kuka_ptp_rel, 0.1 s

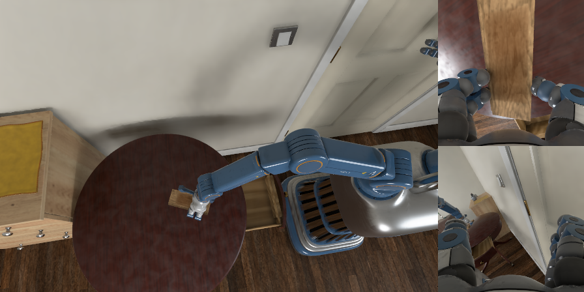R joints 3 7 -19 134 79 73 -32, 392 -112 1185, 39 92 -7, 82 -38 -43, 115, tips 0 -72 116, 15 70 117, -15 70 117. L joints 73 41 -21 72 15 35 62, 64 791 888, -4 26 -96, 91 -38 -15, 49, tips 0 35 108, 15 -35 112, -15 -39 112. Torso joints 200. Camera -98 735 1890, 36 -6 -93, -16 -99 0

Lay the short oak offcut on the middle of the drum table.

L: PTP_REL {A1 1.44, A2 2.48, A3 0.33, A4 -6.40, A5 0.05, A6 1.93, A7 -1.11}
L: GRIP(33.7)
